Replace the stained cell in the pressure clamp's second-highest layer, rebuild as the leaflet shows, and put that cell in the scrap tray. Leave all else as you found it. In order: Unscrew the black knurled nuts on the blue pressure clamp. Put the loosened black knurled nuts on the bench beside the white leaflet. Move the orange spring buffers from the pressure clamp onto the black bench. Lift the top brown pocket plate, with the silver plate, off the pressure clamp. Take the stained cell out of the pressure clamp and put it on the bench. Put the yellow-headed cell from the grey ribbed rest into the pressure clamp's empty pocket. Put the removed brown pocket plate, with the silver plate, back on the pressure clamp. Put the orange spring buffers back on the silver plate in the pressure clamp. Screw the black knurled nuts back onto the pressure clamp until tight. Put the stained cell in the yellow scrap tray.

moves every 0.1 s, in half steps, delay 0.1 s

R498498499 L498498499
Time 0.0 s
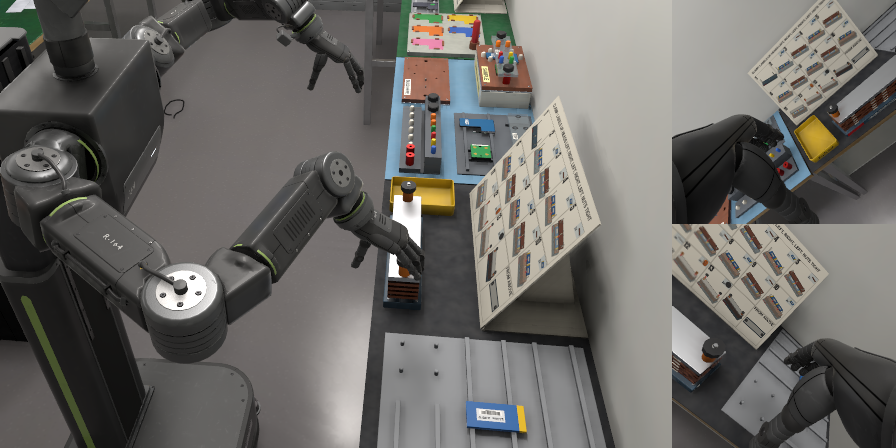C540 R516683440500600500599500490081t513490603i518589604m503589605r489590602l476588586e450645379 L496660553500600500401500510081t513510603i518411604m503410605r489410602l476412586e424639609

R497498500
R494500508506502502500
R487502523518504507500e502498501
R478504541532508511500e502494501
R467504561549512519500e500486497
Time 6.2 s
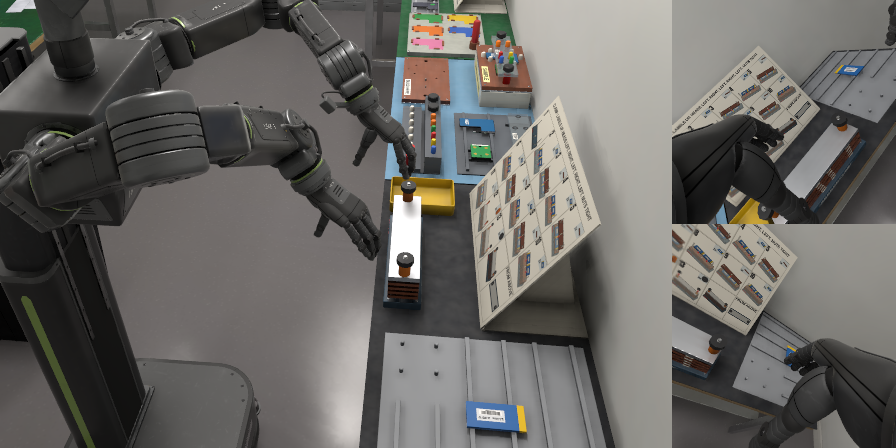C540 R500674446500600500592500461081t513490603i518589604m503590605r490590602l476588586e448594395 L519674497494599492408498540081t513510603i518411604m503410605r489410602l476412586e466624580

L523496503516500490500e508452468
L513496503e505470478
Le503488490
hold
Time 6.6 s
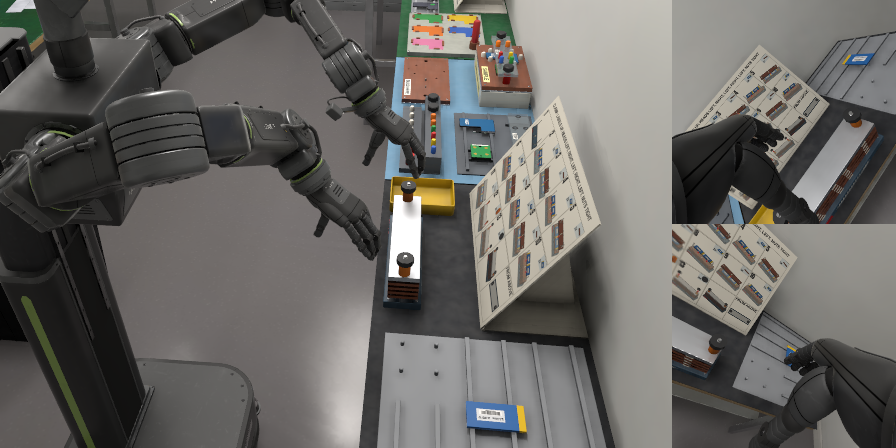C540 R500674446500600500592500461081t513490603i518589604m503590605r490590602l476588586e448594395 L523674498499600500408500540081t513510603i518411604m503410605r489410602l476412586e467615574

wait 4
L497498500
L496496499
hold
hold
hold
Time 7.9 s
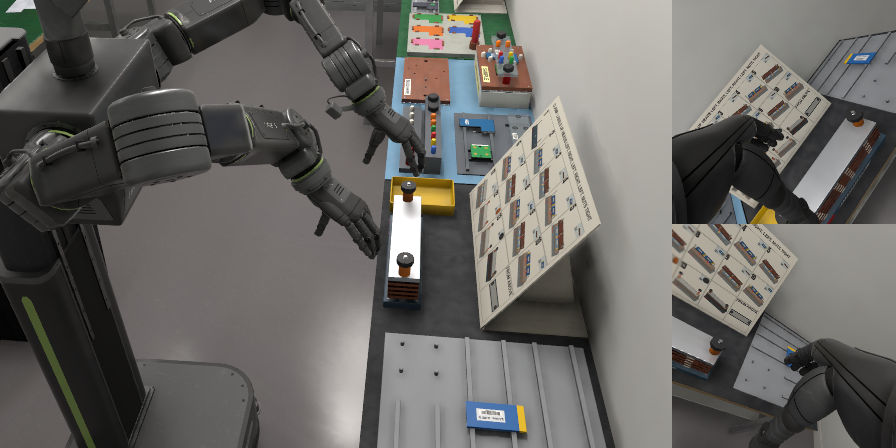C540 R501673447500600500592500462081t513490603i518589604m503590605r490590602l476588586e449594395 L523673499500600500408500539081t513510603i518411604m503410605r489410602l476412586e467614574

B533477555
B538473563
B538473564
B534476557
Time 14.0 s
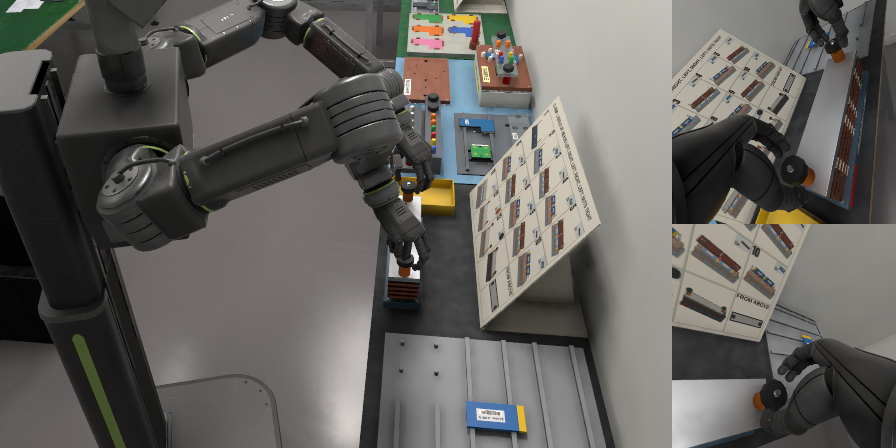C540 R527700464500600500567500426045t512511605i520568605m505568605r492534556l482533550e502606424 L534700521500600500433500574045t513489604i520432605m505432605r492466556l482467550e463629580

L497506498
hold
hold
R497500498500502500500
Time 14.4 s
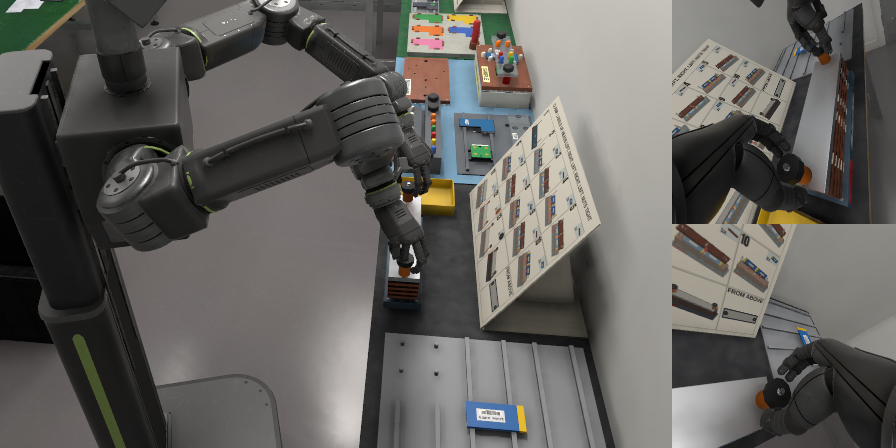C540 R527701464500600500561500421045t512511605i520568605m505568605r492534556l482533550e503609426 L534701520500600500440500580045t513490604i520432605m505432605r492466556l482467550e464633580

hold
hold
Rt500503500i500497500m500498500 Lt500496500i500503500m500503500
Rt500509500i500492500m500492500 Lt500491500i500508500m500509500
Rt500512500i500488500m500488500 Lt500487500i500512500m500512500
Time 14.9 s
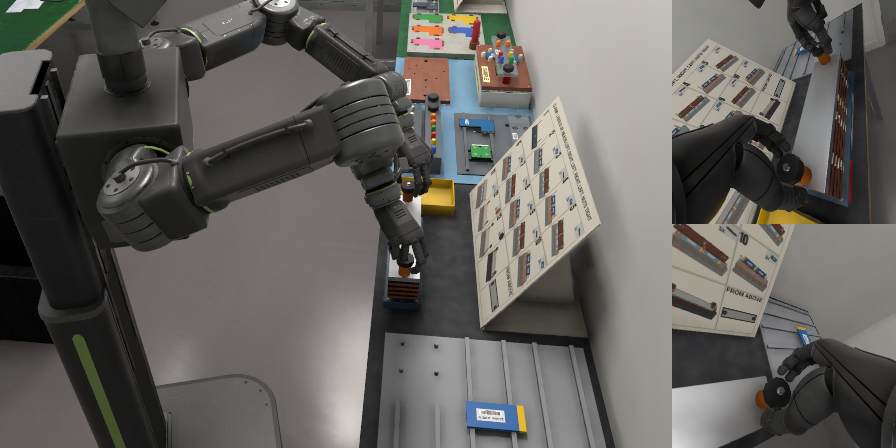C540 R527701464499600500560500420043t512512605i520567605m505567605r492534556l482533550e503609426 L534701520500600500440500580042t513488604i520434605m505434605r492466556l482467550e464633580

Rt500512500i500488500m500488500 Lt500488500i500511500m500512500
Rt500503500i500496500m500497500 Lt500491500m500506500
R500498497501496498500t501506498i500499499m500501499r500500499l500500499 L498498499500496500500t500497499i500501500m500502499r500500499
R500498497501468498500t502514496i499496498m500497498r500500497l501500498 L498500499502468501500t501488497i499504499m500506497r500500498l500500498
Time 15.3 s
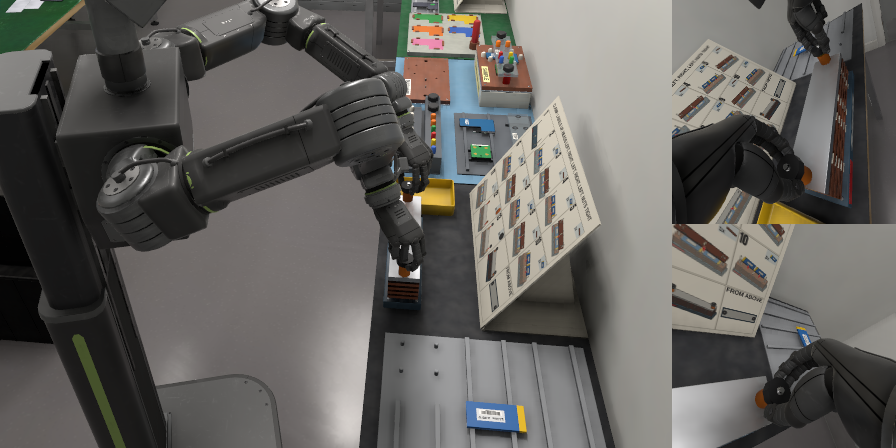C540 R527701464499600500560500420027t512519605i520558606m505558605r492534555l482533550e503609426 L534701520500600500440500580026t513481605i520442606m505442606r492466556l482467550e464633580

R500498497500438500500t503522493i499492497m499493497 L497500500502438501500t502480493i499509497m499510495r500500497l501500498e502456494
R500498497500408500500t502520494l501501498e497484449 L494500498502410501500t502478492i499511496m499512495e498478499
R500498497500384500500t502522493i499489497m500491497r500500498l501500498e498492419 L497500498500386500500t502477492i498513496m499514495r500500498l501500498
R498498499500366500500t499522493r500500498e501518378 L498498499500368497500t504479493r500500498
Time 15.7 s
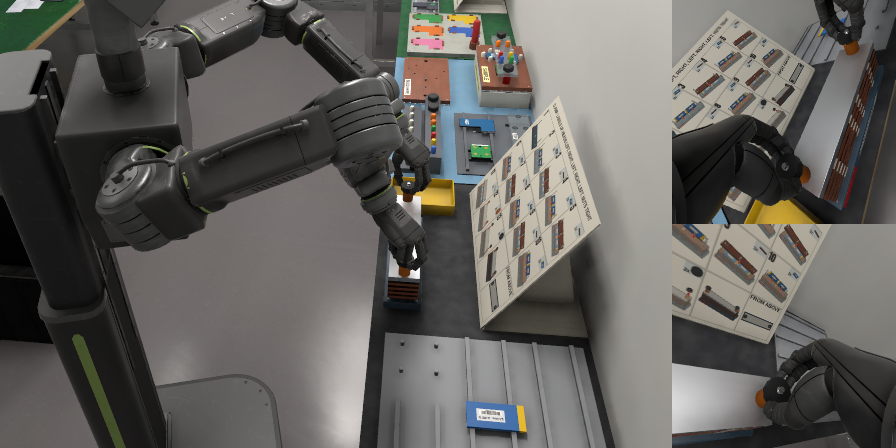C540 R527701464499600500582500443024t515521604i519558605m504556604r492534553l483533548e502607423 L534701520498600501418498557023t511478604i521443605m505441605r492466553l483467548e464628579

R497498500500356500500m501494498r500500498l500500498e498552339 L503498500501354496500m500516495r500500498l500500498
R497498500501352498500m500494498r500500498l500500498e487580318 L503498500502350494500t506480494r500500498l500500498e552520447
R497498500501350498500t498522493r500500498e473592319 L500498500501348496500e571490418
R498498499502362497500e465584349 L499498502501362496500t506478493i498511497r500500498l500500498e574462401
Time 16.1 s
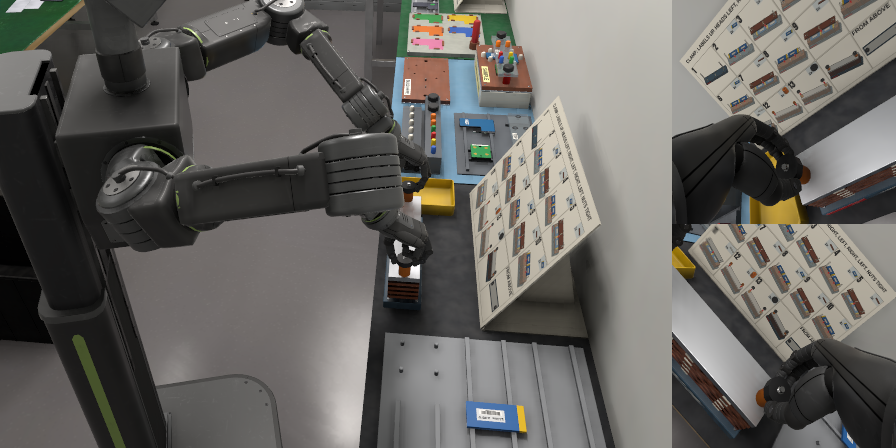C540 R527701464498600499599502515023t514522604i520558605m505557604r492534550l482533545e502612402 L534701520498600500401498486023t511479604i520444605m506442606r492467551l482467546e467631576

R498498499504402495500m500492497r500501498l500501498 L496498502502402497500
L496498502m499514495r500500498l500499498
hold
R499498502 L496498502
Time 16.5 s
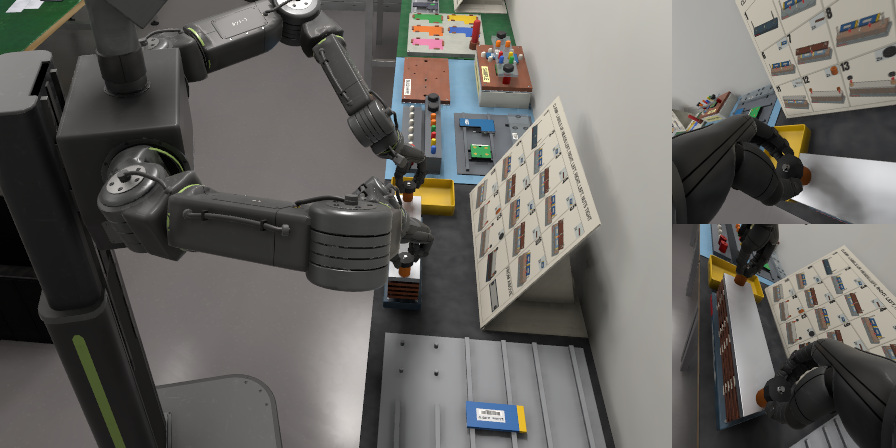C540 R527701463500600500579500561023t513522604i520558605m505557604r492534548l482534544e498622384 L534701520500600500421500439023t512479604i520444605m506443606r492467549l482466544e476627565

Rr499501499l500501499 Lr500499499l500499499
hold
Rt499514496i499493498m500495498 Lt503485496i499507498m499509497
Rt500503500i500498500m500499500r501500500l500499501 Lt501496499i500502499m500502499r500501500e503490493
R497498500500512500500t500499500i500501500m500501500r501499501 L497498500500512500500t500501500i500499500m500499500r500501501l500501501
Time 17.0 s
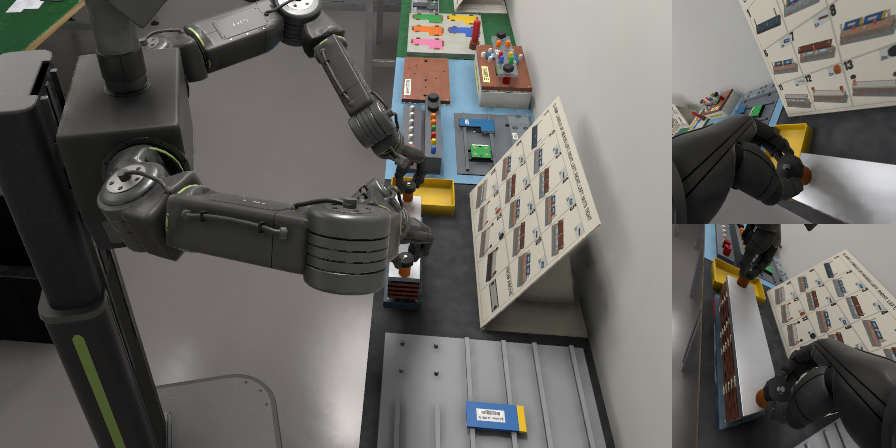C540 R527701463500600500578500562023t513522604i520558605m505557604r491535547l482535543e498622382 L534701520500600500422500438023t513479604i520444605m506443606r492466548l482465543e477626564

R497500500499552502500t500499500i500501500m500502500 L497498500500552500500t500502500i500499500m500499500e480482525
R497500500499594502500t500499500i500502500m500502500 L499498502500594500500t500502500i499498500m500499500
R497498500500626500500t500498500i500502500m500502500e540518581 L496500502500626500500t500502500i500498500m500498500e445482566
R500498503500628497500t500492499i500507500m500507500r500500501l500500501e540488607 L500498503498628499500t500506500i500493500m500493499r500500501l500500501e447494563
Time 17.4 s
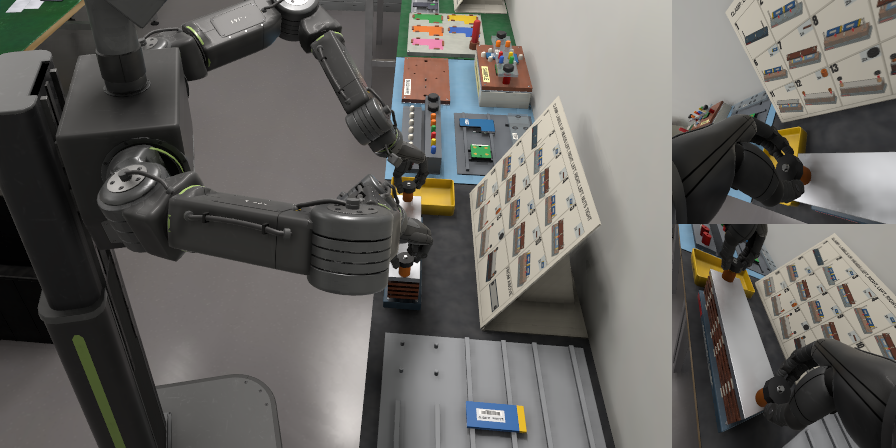C540 R527701463499600500589501545028t513519605i520560605m505559604r492534548l482534544e499624385 L534701520499600500411500455028t513482605i520441605m506441606r492467549l482466544e475624566

R513496500500594497500t500487500i500515500m500513501r499500503e527468594 L513496500498594499500t500511500i500488500m500487499r500500503
R525494494498554496500t500485500i500515500m500515501l501499504e514468560 L525494494t500514500i500484500m500485499l501501504
R535494482t500490500i500509500r500500505 L535494482i500489500
R538496472m501505500l500500502 L537496470498508499500m500495500r499499503l500500503
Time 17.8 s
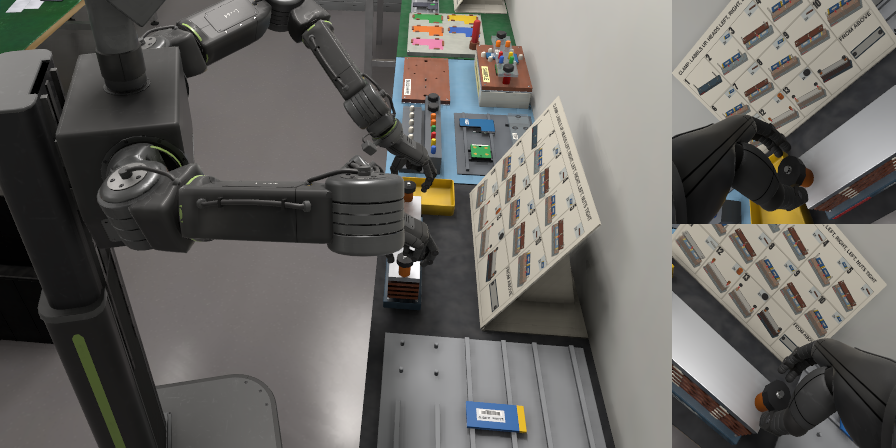C540 R529701464499600500600501491052t513508605i520573605m505571605r492534551l482533545e504622398 L536701520499600500400499509049t513491605i520430605m506429605r492467551l482467545e469623573

R535498469r500500504l500500501 L535498469l500500502
R533498475r500500502l500500501 L533498478r500499503
R536498488t497506501 L534498489t501495500r500500502l500500501
R538500497t496509501l500500501 L537498499t502491501l500500501
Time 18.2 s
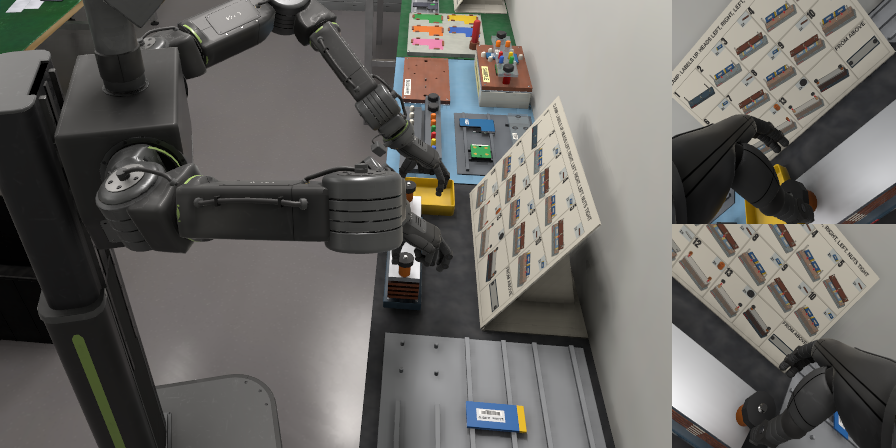C540 R534701460500600500599500488067t515496604i520576605m506575605r492534555l482533548e503621396 L541701517499600500401499512068t511504604i520424605m506424605r491466554l482467549e472623570

R538500510t498512501l500500502 L535498510501500498500t500488501
R528500522t502515501 L528498522t496486501
R514500534t506515501 L514500534t493486500
R497498539t509513501e509500533 L499500540t490487500
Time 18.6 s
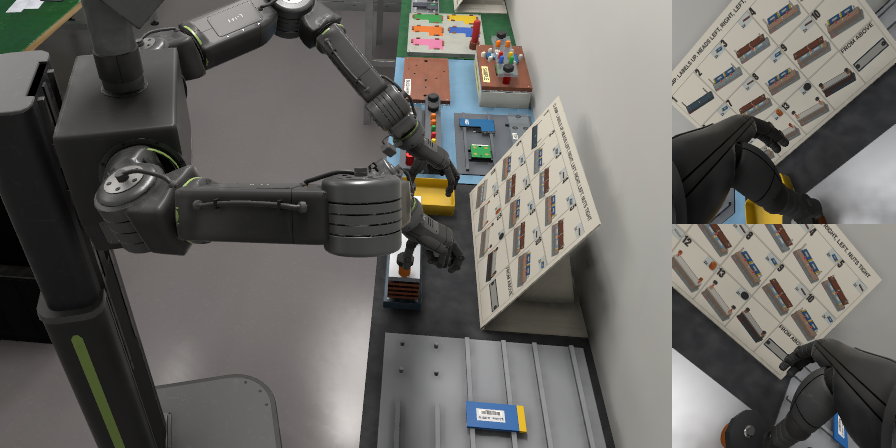C540 R539701460500600500599500488065t505498603i520576605m506575605r492534555l482533550e503621397 L546700516500600500401500512065t521501604i520424605m506424605r492466555l482467550e474624567

R483498537t510507501e507496529 L484500539t488493499
R470496527t509500501 L472498529t490500500
R464498512t506496500 L464498512t493504500
R464498497t503492500 L463498498t497507500
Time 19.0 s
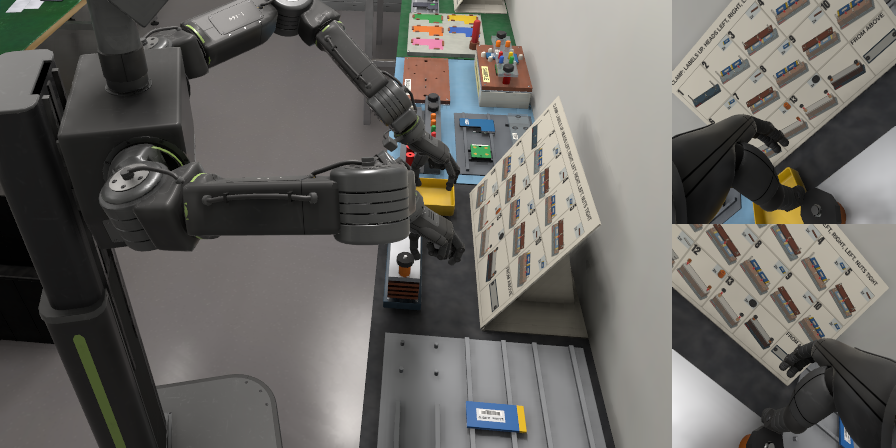C540 R539701465500600500599500488048t514515604i520576605m506575605r492534555l482533550e505621401 L546701522500600500401500512049t510486604i520424605m506424605r492466555l482467550e471623571

R467500484t500489500 L467498484t502508500
R474500474t496487500 L476498476t505510500
R483500466t492484500 L485498468t507512501e512496484
R494500462t491484500 L496498461t511512501
